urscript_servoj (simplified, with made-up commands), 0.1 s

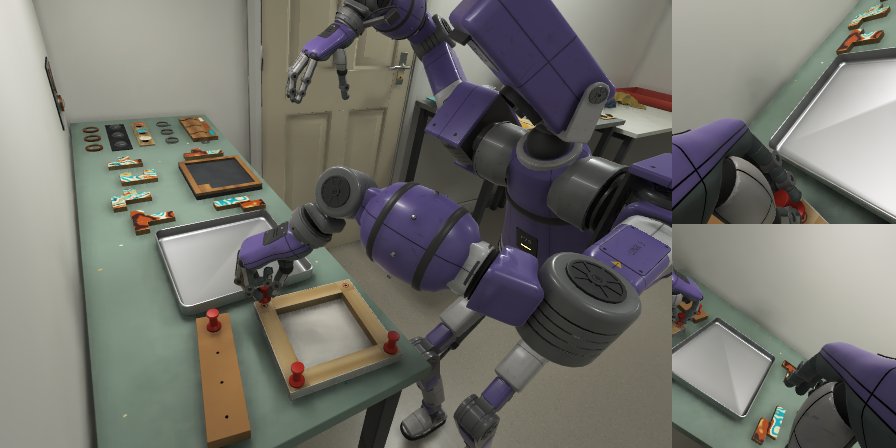R joints 71 126 -5 117 121 -70 20, 372 -362 277, 0 0 -100, 100 0 0, 96, tips 15 -12 123, 21 106 124, 4 106 125, -13 107 122. L joints 123 13 -82 83 61 -68 46, 614 -90 53, 3 -3 -100, -88 47 -4, 4, tips 15 -36 124, 24 -53 125, 6 -55 125, -10 -42 59. Torso joints 300. Base. Camera 794 345 481, -49 -69 -53, -85 52 10
right: servoj([1.2420, 2.1972, -0.0958, 2.0447, 2.1110, -1.2204, 0.3477])
right: rq_move(0)
right: set_thumb([0.015, -0.012, 0.123])
right: set_index([0.021, 0.106, 0.124])
right: set_middle([0.004, 0.106, 0.125])
right: set_ring([-0.013, 0.107, 0.122])
left: servoj([2.1410, 0.2323, -1.4360, 1.4572, 1.0603, -1.1836, 0.7946])
left: rq_move(246)
left: set_thumb([0.015, -0.036, 0.124])
left: set_index([0.024, -0.053, 0.125])
left: set_middle([0.006, -0.055, 0.125])
left: set_ring([-0.010, -0.042, 0.059])
set_torso([0.300])
set_base([0.000, 0.000, 0.0000])

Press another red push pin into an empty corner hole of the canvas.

left: servoj([2.1336, 0.2327, -1.4392, 1.4587, 1.0527, -1.1794, 0.7971])
left: rq_move(255)
left: set_thumb([0.015, -0.043, 0.122])
left: set_index([0.023, -0.050, 0.124])
left: set_middle([0.006, -0.051, 0.124])
left: set_ring([-0.010, -0.042, 0.058])
